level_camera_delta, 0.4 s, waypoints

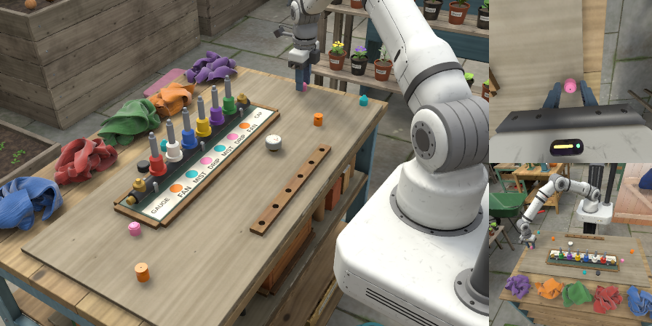R 150 718 1332, 0 100 0, 53 0 85, 37. Base. Camera 752, -2 61 80, 100 4 0

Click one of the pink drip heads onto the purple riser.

R501506500500500500463 B500500500
